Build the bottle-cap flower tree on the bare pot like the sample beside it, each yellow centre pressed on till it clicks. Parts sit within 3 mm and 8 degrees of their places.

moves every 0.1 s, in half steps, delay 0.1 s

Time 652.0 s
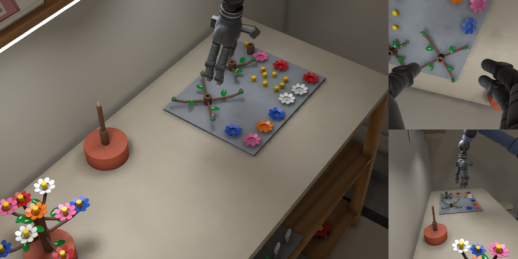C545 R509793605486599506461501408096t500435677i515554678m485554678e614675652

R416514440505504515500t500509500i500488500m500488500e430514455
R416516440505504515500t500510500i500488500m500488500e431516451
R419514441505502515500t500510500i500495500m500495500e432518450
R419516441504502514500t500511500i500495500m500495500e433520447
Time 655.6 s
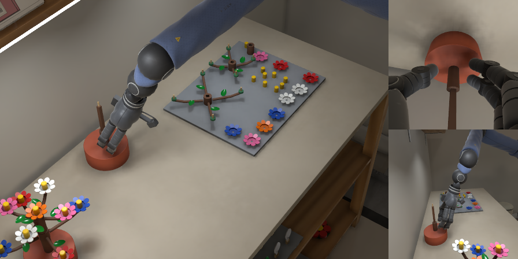C545 R433824571462590519455500410048t500464677i515535678m485535678e556704600

R480498509
R486498507
hold
hold
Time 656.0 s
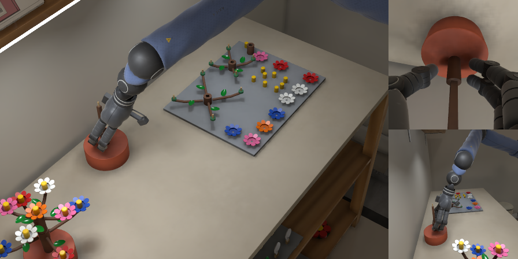C545 R428825574461590519456500410048t500463677i515535678m485535678e554707598

Rt500505500i500496500m500496500
Ri500495500m500495500
R501496497t500505500i500495500m500495500
Rt500505500i500495500m500495500
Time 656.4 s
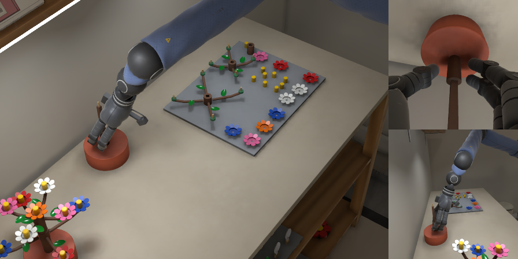C545 R427825574461590519456500410043t500467677i515532678m485532678e554707598

Rt500505500i500495500m500495500
Rt500505500i500495500m500495500
Rt500505500i500495500m500495500
Rt500505500i500495500m500495500
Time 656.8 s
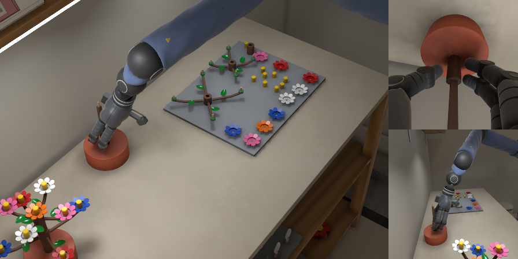C545 R427825574461590519456500410031t500472677i515527678m485527678e554707598

Rt500505500i500495500m500495500
Rt500505500i500495500m500495500
Rt500505500i500495500m500495500
Rt500502500i500495500m500495500
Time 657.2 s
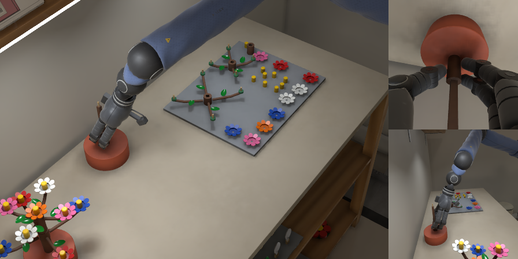C545 R427825574461590519456500410020t500478677i515521678m485521678e554707598

Rt500500499i500495500m500495500
Rt500499500i500495500m500499500
Rt500505499i500498499m500498499
Rt500511497i500496498m500495498
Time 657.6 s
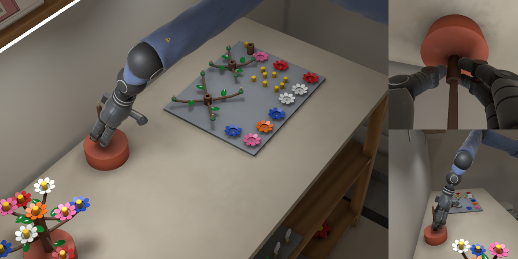C545 R427825574461590519456500410016t500478677i515516679m485518679e554707598

Rt500515495i500493497m500491497
Rt500511496i500494497m500493497
Ri500493497m500492497
hold
Ri500494498
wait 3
R508496494
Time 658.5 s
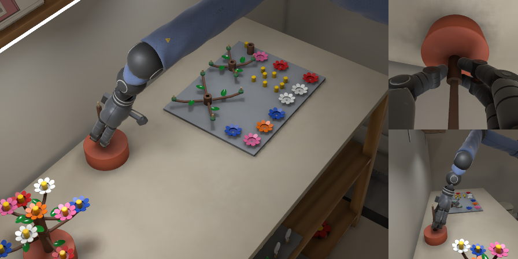C545 R427825574461590520456500410013t500481677i515516678m485518678e554707598

R517496490
R528496485t500512496i500494498m500490497
R536496483t500513495i500493498m500489496
R546498481t500514494i500492497m500488495
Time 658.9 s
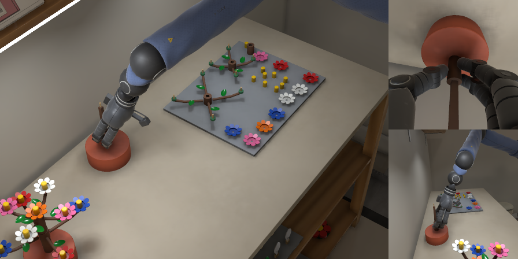C545 R430825572461590520455500410013t500481677i515515677m485518678e555706599

R552498478m500487494e509488514
R551496476e510486511
R552496474t500513495m500486495e510488511
R551496476
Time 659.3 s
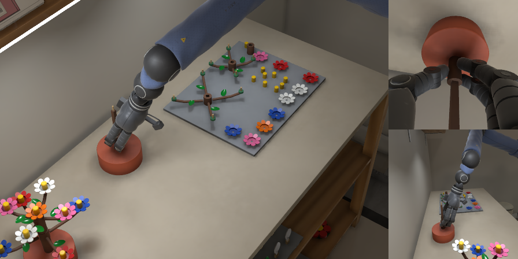C545 R439825568461590519456500410012t500482676i515515677m485519678e558702603

R551496476
R551496476
R551496476
R551496476e507490506
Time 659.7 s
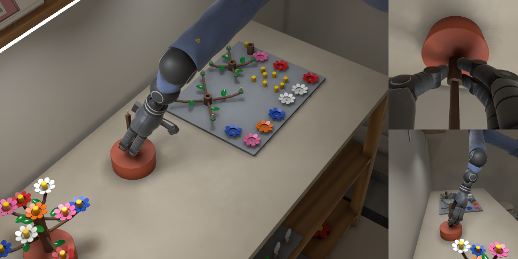C545 R448825564461590519456500410012t500482676i515515677m485519679e561699606

R551496476e506488504
R552496475e507490506
R551496476
R551496476
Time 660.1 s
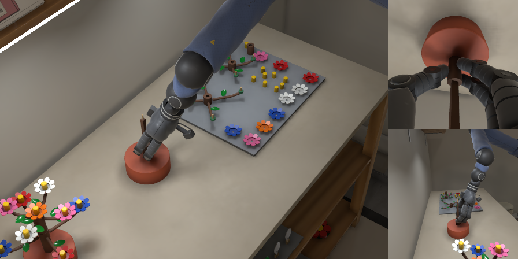C545 R460825559461590519456500410012t500482676i515515677m485519679e563695608

R551496476
R551494476e505490502
R551494476e504490500
R551496476e504490500
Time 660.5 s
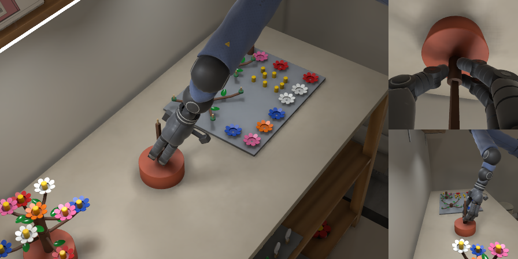C545 R470825555461590519456500410012t500482676i515515677m485519679e565693609

R551498476i500494498m500485494
R543494480
R538494482
R529494486
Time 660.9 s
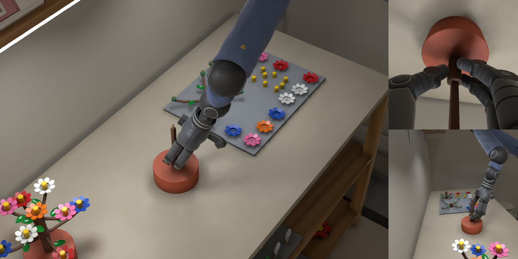C545 R480825550461590519456500410012t500482677i515515677m485519679e566691610

R522494490t500510496i500495498m500489495
R513494494t500503499i500498500m500496499
R506494495t500499500i500501500m500501500
Rt500498500i500502500m500502500
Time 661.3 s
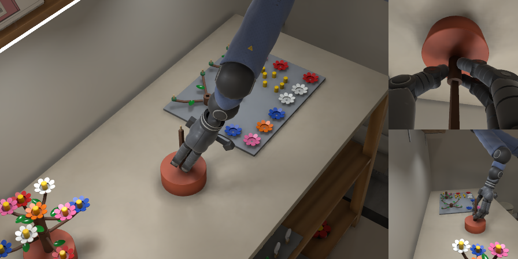C545 R484825549461590519456500410012t500482677i515515677m485519679e566690610

Rt500497500i500504500m500503500
Rt500496499i500505500m500504499
Rt500490500i500511501m500509499
Rm500507499
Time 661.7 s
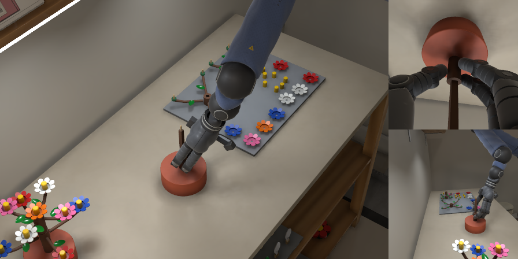C545 R484824548461590519456500410019t500478677i515518677m485523679e566690609

Rt500494500i500508500m500504499
Ri500504500m500501500
R504498498
R512496492
